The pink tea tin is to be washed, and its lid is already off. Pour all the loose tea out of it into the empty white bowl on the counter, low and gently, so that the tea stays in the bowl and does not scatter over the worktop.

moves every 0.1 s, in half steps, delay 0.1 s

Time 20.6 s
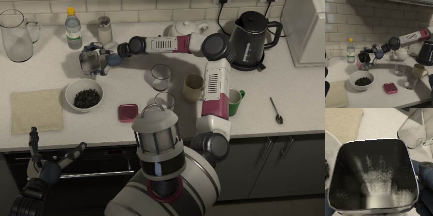C556 R453894564417555509477452585068t500453645i523539647m500539647r477539647e569831528 L442830434524507597597497477126t500576645i523426647m500426647r477426647e416837300

R506510521463512499500
R504512522463514499500
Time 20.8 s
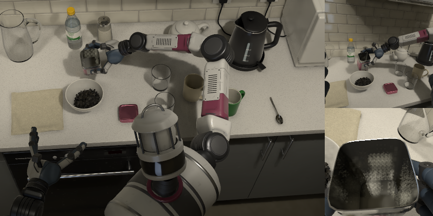C556 R454895567417556503482468593068t500453645i523539647m500539647r477539647e567834529 L442829434524507597597497477126t500576645i523426647m500426647r477426647e416837300

R504514520464514501500
R506520521464512501500
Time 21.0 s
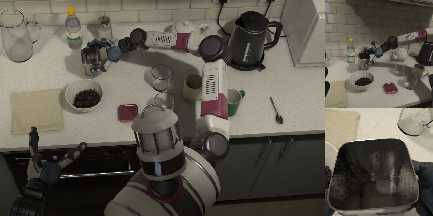C556 R454896568418557501486478596068t500453645i523539647m500539647r477539647e567834529 L442830434524507597597497477126t500576645i523426647m500426647r477426647e416837300

R509528525465512500500
R506540523476508500500
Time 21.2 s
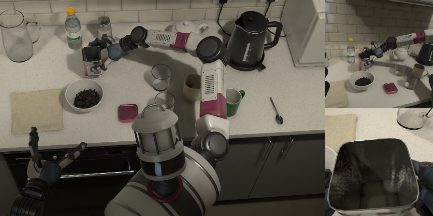C556 R455899571417556496491494599068t500453645i523539647m500539647r477539647e564838530 L442829434524507597597497477126t500576645i523426647m500426647r477426647e416837300

R505546517488504500500
R504538509
